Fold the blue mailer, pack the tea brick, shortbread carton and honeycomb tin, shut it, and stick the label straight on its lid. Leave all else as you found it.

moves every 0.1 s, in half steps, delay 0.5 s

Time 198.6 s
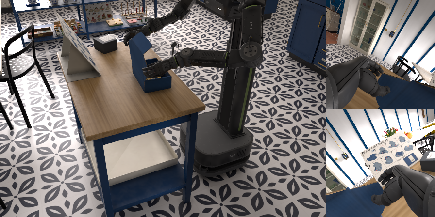C536 R452673648469538413406500533037t512515604i518565605m503564605r489565602l477567592e529659741 L479673575419538545549500587038t512486605i518435605m503435605r489435602l477434592e595644551

Rt500503500i500495500m500496500r500495500l500495500 Lt500495500i500505500m500505500r500505500l500505500
Rt500503500i500495500m500496500r500495500l500495500 Lt500495500i500505500m500505500r500505500l500505500
Rt500503500i500495500m500496500r500495500l500495500 Lt500495500i500505500m500505500r500505500l500505500
Rt500503500i500495500m500496500r500495500l500495500 Lt500494500i500505500m500505500r500505500l500506500
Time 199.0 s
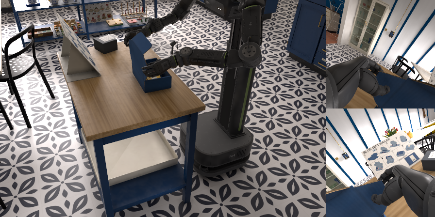C536 R453673647469538413406500533033t513517604i518562605m503563605r489563602l477564592e529659740 L479673576419538545549500587033t512483605i518438605m503438605r489438602l477435592e595645551

Rt500503500i500495500m500496500r500495500l500495500 Lt500494500i500505500m500505500r500505500l501506500
Rt500503500i500495500m500496500r500497500l500495500 Lt500498500i500505500m500505500r500501500l501506500
Rt500504500i500495500m500496500r500501500l500495500 Lt500500499i500505500m500505500l500506500
Rt500504500i500495500m500496500r500501500l500495500 Li500506500m500505500l500505500
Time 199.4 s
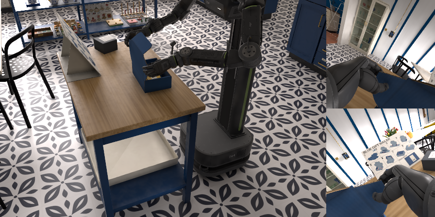C536 R453673647469538413406500533024t513521604i518556605m504558605r489557602l477558592e529659740 L479673576419538545549500587020t512477605i518444605m503444605r489444602l476442592e595645551

Rt500504500i500495500m500496500l500495500 Li500506500m500505500r500500499l500506500
Rt500504500i500494500m500496500l500495500 Li500506500m500506500
Rt500504500i500497500m500495500 Lt501492498i500503498m500501499r500501500l500504500
Rt500499500i500499499m500495500 Lt502484496i499506497m501501498
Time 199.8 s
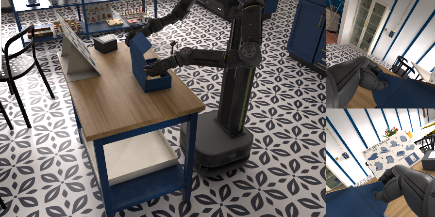C536 R453673647469538413406500533015t513524604i518550605m504553605r489552603l477552592e529659740 L479673576419538545549500587011t512473605i518450605m503450605r489447603l477449592e595645551

Ri500499499m500495500 Lt503478493i499507496m501501498r500502500
Rt500507498i500494498m500500499r500499499l500497500 Lt502482493m501504497r500502499l501503499
Rt501516496i499492498m500500499r500498499l500496500 Lt502483494i500506498m500506497r500502499
Rt502522492i499490496m500499498r500497499 Ll502504498
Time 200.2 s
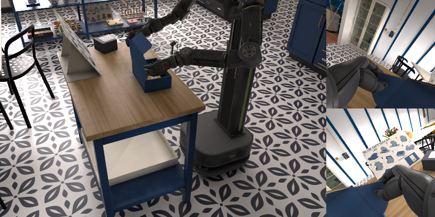C536 R453673647469538413406500533007t513528604i518546606m504548605r489553603l477546592e529659740 L479673576419538545549500587007t512475605i518454606m503456606r489447602l477455592e595645551

R506500501500502500500t502523492r500498500 L504500502500498502500
R525502505500510500500t502520492 L520502512500490500500
R547504506502520500500t502519493m500498499 L537502522500482500500
R563506503502528500500i498491496r500499500 L546504535500478500500
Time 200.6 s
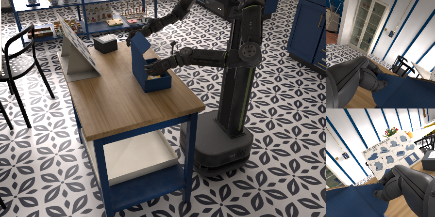C536 R453673647470538412406500533005t513526605i518543606m504543605r489553602l477543592e529659741 L479673576420538546549500587002t512470604i517457604m504455605r489448602l476456593e595645551

R570506494504532500500t501517493m500496498e577544454 L547506543500474498500l499499501
R570508478504534498500e575544435 L540508552500472498500
R564510466504536498500t502514495i500488496m501493497r501498499e571542417 L531508559500472496500t503487495i499506497m501509496r501503499
R559512455504536498500 L518508566500470496500t502489496i499508497r501501500
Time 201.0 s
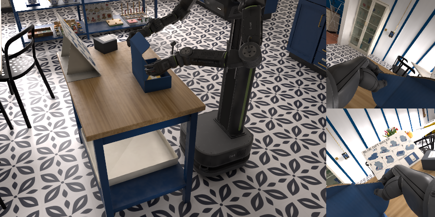C536 R454673647469538413406500534000t513530604i518541605m503544604r489551602l477540592e530660740 L480673576419538544548500588000t513470604i518458605m503456605r489450601l476457592e595645551

R553516453504532498500 L510508569500468496500e476568587
R551524468502522498500t498515494m500498499 L510514563500472496500e487568596
R551536486 L513522557502478496500m500506497r500501500l500501500e503560594
R548550500t498516493m500498499 L520532548t501485494i499513495m500506497e522546580
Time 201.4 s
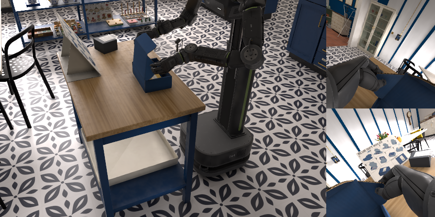C536 R464674647455540420413500549000t512533603i516543606m503546605r489550602l477540592e542666734 L487674582414539532535500594000t512467603i518457605m503454605r489448602l477458592e599650556

R543558509 L527540537e538534564
R530564519 L531548524t501487495m500509496e548522549
R519560524502496498500 L532552514
R510544519 L530552500
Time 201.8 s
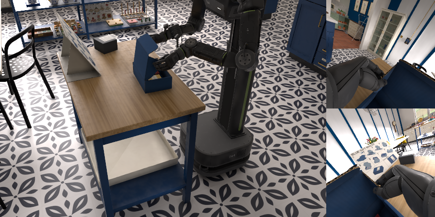C536 R472677642441542431424500565000t517531604i523545606m504543604r490549601l477540592e553672720 L490675591410542516518501598002t514468604i518453606m504454606r490449602l477458592e596660568

L527548491500502500500t499489496i499519493m501505498
Rt502517493m500499499 L519534492
L510522497t497488495i499514494
hold
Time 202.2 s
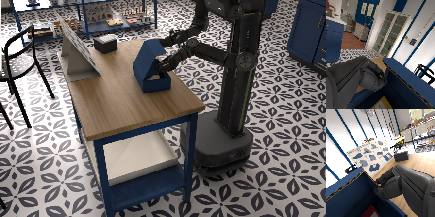C536 R479685644439541432426500567001t515532604i525546607m504544604r490549601l477540592e559672722 L494681596410543510511500599003t515466603i518447608m503453606r490451601l477459592e602667580

Rt505518493i492485494 Lt495487494i500511495
hold
hold
Rt503509497i497493497
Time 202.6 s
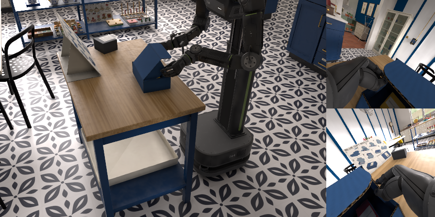C536 R480690646439542433426500567002t513530604i524545606m504543604r490549601l477540592e561671724 L499688595410542511512500599000t517466603i517453606m504455605r490451601l477459592e607667581

Rt499500500i502500500
Rt499499500i502501500m500501500r500501500l500501500 Lt494487494i498511496m500503498
Rt499498500i502501500m500502500r500502500l500502500
Ri501502500m500503500r500503500l500503500
Rt500498500i500502501m500504501r500504500l500504500
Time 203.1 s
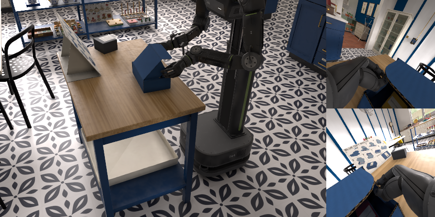C536 R480690646439542433426500567002t514530604i522545606m504543603r490549601l477540592e561671724 L499689595410542511512500599000t517467603i519454606m504455605r490451601l478460592e608666581

Rt500492500i498510499m500510501r500510501l499512500
R500500502t500490500i494513498m500510502r500508501l499516500 Lt495487495l496499500
Rt500494500i496510499r500504501l500513500
Rt500499500i496503499m500504501r499499500
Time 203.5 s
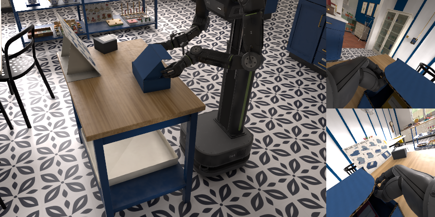C536 R480690646440542432425500566007t513527604i524547607m504544603r490550601l477541592e561671725 L499690595410542511512500599000t516467603i518454606m504455605r490451601l479460592e608666581

Rt500503500i498498500
Rt500504500l500501500
R511496507 Ll495499501
R528492515
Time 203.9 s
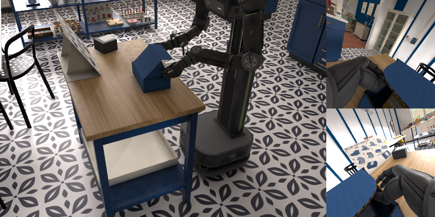C536 R480690646440542432425500566024t513519604i521557606m504554605r490559602l477554592e561671725 L499690595410542511512500599000t515467603i518454606m504455605r490451601l479460591e608666581

R543488523
R554486528e533488536 Ll494499501
R548480534506496503500t500494500i500506500m500506500r500506500l500506500
R535468542515490510500t500491500i500509500m500509500r500509500l500509500 Lm500504499l493499501
R522460550526482515500
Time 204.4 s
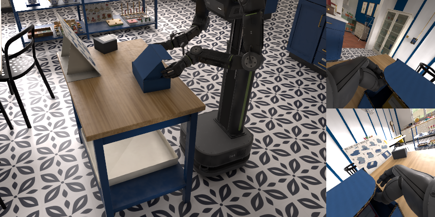C536 R480690646440543432425500566023t513522604i518557606m504556605r489557602l477558592e561671725 L499690595410542511512500599000t515467603i518454606m504455605r490451601l479459591e608666581

R516454552530478517500 Ll492498501
R513448545534478518500
R512440533534478518500
R511436511534478518500e467476544
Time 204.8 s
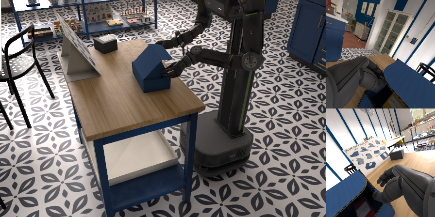C536 R488688650441543432424499566024t513521604i518558606m504557605r489558602l477560592e566669731 L500690595410543511512500599000t515467603i518453606m504455605r490451601l479459591e608667581

R508436487532478518500 Ll491499500
R506438465532478518500
R502444453534476518500
R502450445534476518500
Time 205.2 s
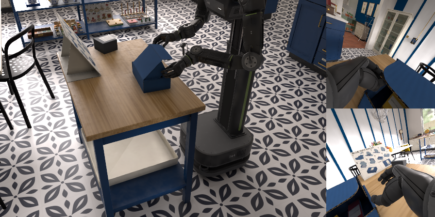C536 R492681659444549433418482555039t512514604i518566606m504565605r489566602l477567592e565664744 L500690595410543511512500599000t515467603i518453606m504455605r490451601l479459592e608667580

R501458439534476518500 Li499511496l491499501
R500466436532476518500 Lt495487494l500502500
R500472432532476518500e448518450
R500480430532476518500e445516446
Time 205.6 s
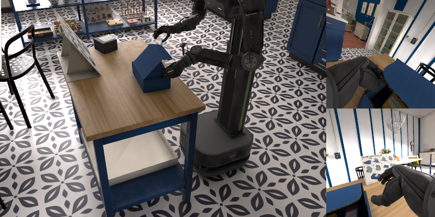C536 R493670658447557437415464539040t513513604i518566606m504565605r489566602l477567592e559661748 L499690595410543511512500599000t515467603i518453606m504455605r490451601l478458591e608667581

R499486428534478518500e445514444
R499492428534476518500
R499494428534476518500
R499496428534476518500
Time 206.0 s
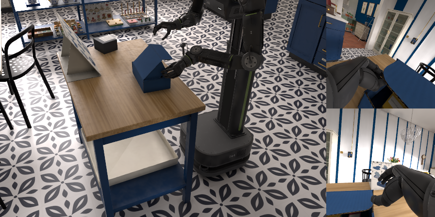C536 R494663648449564442416449518040t513513604i518566606m504565605r489566602l477567592e552665742 L500690595410543510512500599000t515467603i518453606m504455605r490451601l477458592e608667581

R499496428534476518500
R499496440528480515500
R500496464
hold
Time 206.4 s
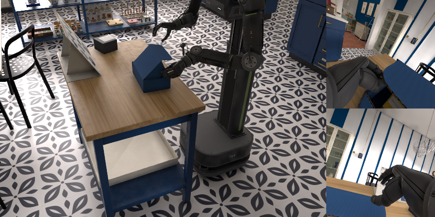C536 R493661636449569449421439496040t513513604i518566606m504565605r489566602l477567592e543667732 L499690595410543511512500599000t514467603i518454606m504455605r490451601l478459591e608666581

hold
hold
R504516503
R510532503500502500500e511502509
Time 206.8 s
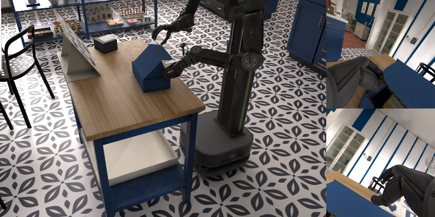C536 R493660624447573456430434474040t513513604i518566606m504565605r489566602l477567592e535668722 L499690595410543511512500599000t514467603i518454606m504455605r490451601l478459591e608666581

R515544504e515504510
R515546504500504500500 Lt497490496i499507497m500502499
R515546504 Lt499496499i500503499m500501500l499500500
R515544504 Lt500501500i500499500m500499500r500499500l500499500
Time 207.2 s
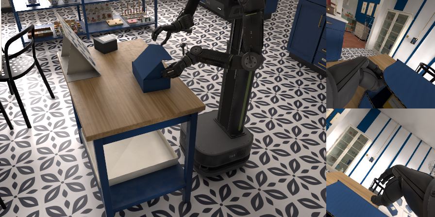C536 R493660622447573457432433470040t513513604i518566606m504565605r489566602l477567592e534668720 L499690595410543511512500599000t514467603i518454606m504455605r490451601l478459591e608666581

R511532505500502500500 Lt500501500i500499500r500498500
R506518503 Lt500502500i500498500m500498500r500497500l500498500
Rt500497501 Lt500502500i500498500m500497500r500497500l500498500
Lt499506500i500493500m500492500r500494500l498492500
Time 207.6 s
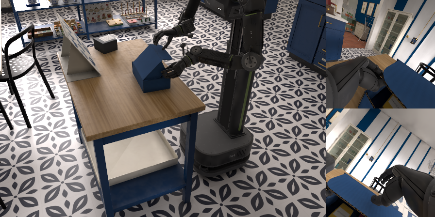C536 R495667623447573458431433471040t513513604i518566606m504565605r489566602l477567592e537669722 L499690595410543511512500599000t514467603i518454606m504455605r490451601l478459591e608667581

Rt500496501 Lt499508501i500489499m500490500r500493501l499488501
L504498502i500492499r500495501l498487501
Rt500496500 L521494506i500496500r500499500l499491500
L541488509t499502500i500501500l499494500
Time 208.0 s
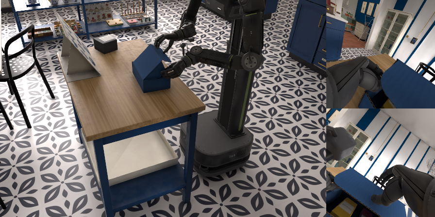C536 R496672623446573458431433472038t513515604i518566606m504565605r489566602l477567592e540669723 L499690595410543511512500599004t514469604i518451606m504454605r490448601l479458591e608667581

L556484513
Rt499497500 L555484507500502500500t499496500i500504500m500503500r499502500l500504500
L528480483498514496500t500495500i500506500m500505500r499504500
L493476455493528495500t500495500m500505500l500506500
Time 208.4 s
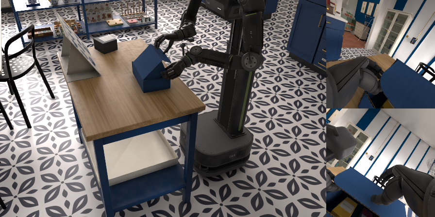C536 R496672623446573458431434472039t513514605i518566606m504565605r489566602l477567592e540669723 L500690595410543511512500599021t513477604i518442605m504444605r490442602l477445592e608667580

L468472433491538491500t500495500i500506500m500506500r500504500l500506500
L455472427489542491500t500496500i500506500m500506500r500504500l500506500
L444476434489542489500t500496500i500506500m500506500r500504500l500506500
L431484446489544489500t500496500i500507500m500506500r500504500l500506500
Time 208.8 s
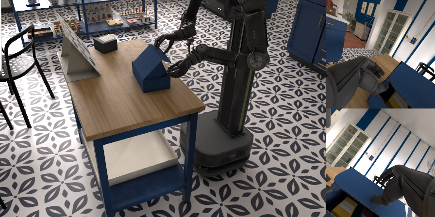C536 R497672623446573458431434472041t513512605i518566606m504565605r489566602l477567592e540669723 L508688597410543512513500599019t512476604i518445606m504444606r490443602l477444592e614665579

Rt501500500 L421494465491544489500t500496500m500506500r500504500
L413502482491544489500t500495500i500504499r500504500e417456449
Rt501501500 L409508499491544491500m500501499r500505500e388432443
L408514505491544491500t500494498i499504499m500502499r500505500e364406438
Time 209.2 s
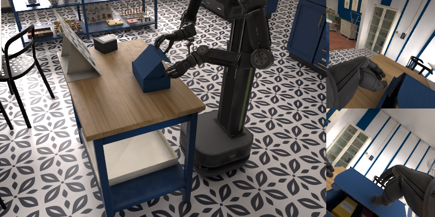C536 R496672623446574458431434472042t512511605i518566606m504565605r489566602l477567592e540669723 L503684587417548528534504594006t513470605i518452606m504452606r489449602l477451592e614657565

L410516505489542489500t501488495i499507497m500503498e353392449
L414520502486542488500t501496498i499504498m500502499e360400473
Rt500501500 L419520514486542488500t501497499i500504499e369420498
L425522529486542488500m500501500e379442519
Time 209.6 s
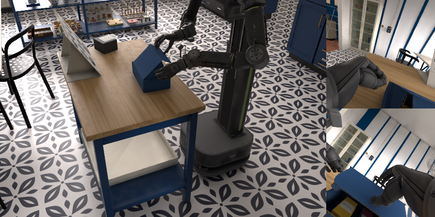C536 R496672623446574459431434472041t512512605i518566606m504565605r489566602l477567592e540669723 L490684582429555545557506582000t513466605i518457606m504458606r489453602l477456592e604648554

Rt501502500 L437524548486542488500e389458533
L447528561488542487500e399468544
L456530572488544487500
L463530577489544489500
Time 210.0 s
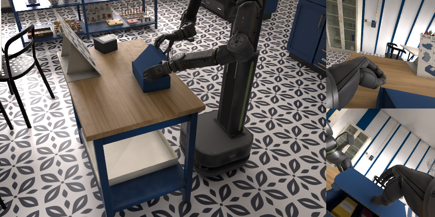C536 R496672623446574459431434472041t512512605i518566606m504565605r489566602l477567592e540669723 L475687584445561558576507565000t512465604i517457605m504459605r489458602l477456592e581634546

L467530578489542489500
L473530576489540489500e441516565
L493530559491528493500
R500502500 L515528539
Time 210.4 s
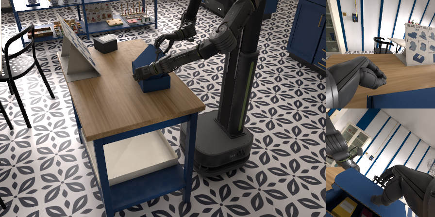C536 R496672623446574459431434472040t513513605i518566606m504565605r489566602l477567592e540669723 L464692592465568565590505544000t512465604i518458605m503459605r489458602l477456592e562626550

R500514500t499500500 L520518518
R496526498
R490536497 Lt500498499i500503499
R485538496 Lt500499499i500503499
